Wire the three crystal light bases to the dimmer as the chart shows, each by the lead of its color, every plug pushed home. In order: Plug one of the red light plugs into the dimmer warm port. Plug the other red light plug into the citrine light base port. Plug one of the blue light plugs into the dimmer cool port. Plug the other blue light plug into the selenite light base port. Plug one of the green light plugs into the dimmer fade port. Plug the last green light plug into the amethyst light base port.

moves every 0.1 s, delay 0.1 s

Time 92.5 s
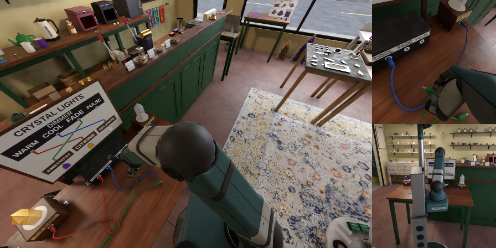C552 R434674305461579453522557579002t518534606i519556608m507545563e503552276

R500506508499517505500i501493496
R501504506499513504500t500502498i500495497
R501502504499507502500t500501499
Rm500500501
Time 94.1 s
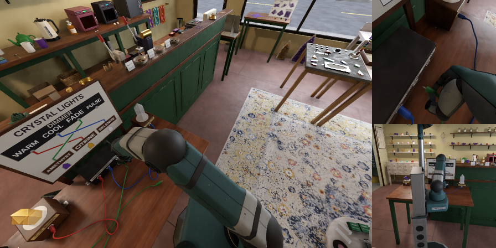C552 R412681321445575464542562566002t518534606i519556608m507545563e490570284

Rt500504498i501492496
Rt500502499i500495497
Rt500501499
R500501500m500500501
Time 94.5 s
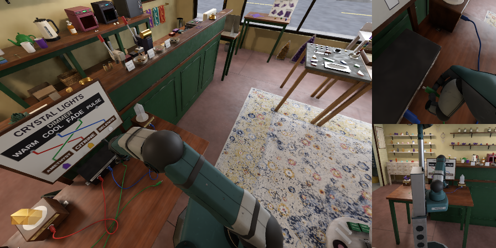C552 R410680322445575464541562566002t518534607i518556608m507545563e490571285

R499501501
R497501501
R497501502
R497501502
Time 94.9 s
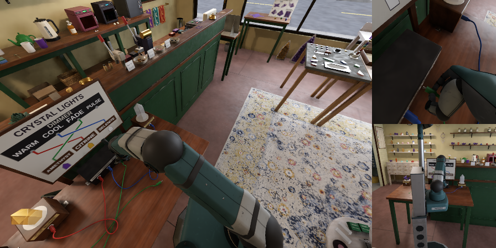C552 R409681323445575464541562566002t518533607i519556608m507545564e490572285

R497501502
R497501502
hold
Rt500502499i501494497
